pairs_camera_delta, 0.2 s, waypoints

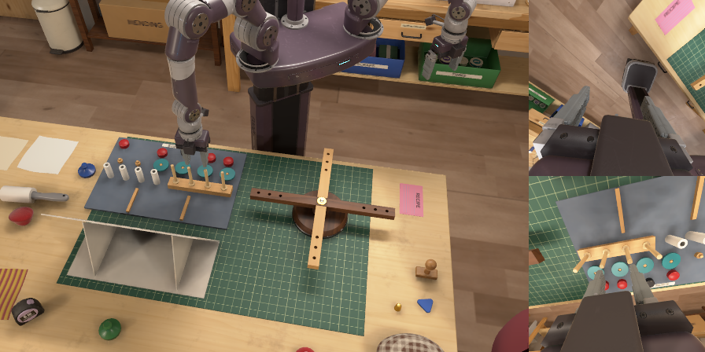R -214 -49 1532, 1 62 78, -98 -13 12, 46. L 557 -337 1539, 1 62 78, -91 33 -25, 94. Base. Camera 1311, -1 -62 -78

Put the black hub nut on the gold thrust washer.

R: position x=-30 y=-44 z=+34 rotation rx=+0.1 ry=+0.1 rz=+0.0 | L: position x=+0 y=+0 z=+0 rotation rx=+0.0 ry=+0.1 rz=+0.0 | base forward=+0 left=+0 turn_left=+0.0
